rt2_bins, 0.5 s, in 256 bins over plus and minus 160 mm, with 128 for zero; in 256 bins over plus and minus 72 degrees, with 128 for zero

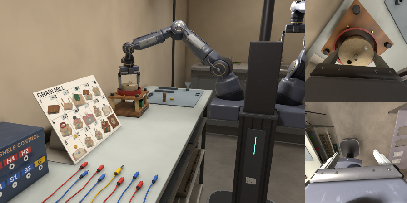R 402 -188 400, 0 0 -100, 0 -100 0, 110. L -63 725 162, 0 0 -100, 68 -73 0, 99. Base. Camera -1413 76 474, 90 33 -27, 35 -94 0

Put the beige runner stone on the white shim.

0 128 128 128 128 128 128 0 128 128 126 128 128 128 0 128 128 128
